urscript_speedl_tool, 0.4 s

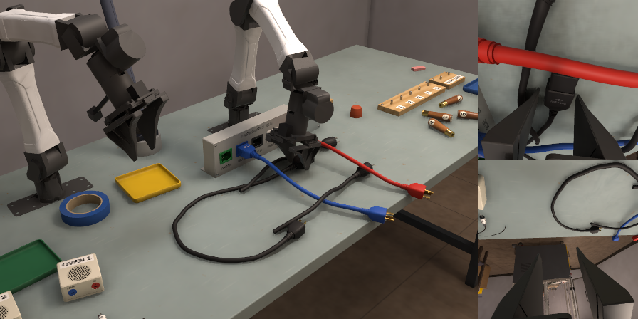R -210 502 935, 50 81 -30, 51 1 86, 52. L 139 698 1207, -17 97 -16, 67 0 -74, 53. Camera 713, -1 49 87, 100 3 0

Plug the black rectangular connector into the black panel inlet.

speedl(in_tool([0.000, 0.000, 0.000, 0.00, 0.00, 0.00]), a=5) # right
rq_move(78) # right
speedl(in_tool([0.002, 0.000, 0.000, 0.00, 0.00, -0.01]), a=5) # left
rq_move(176) # left
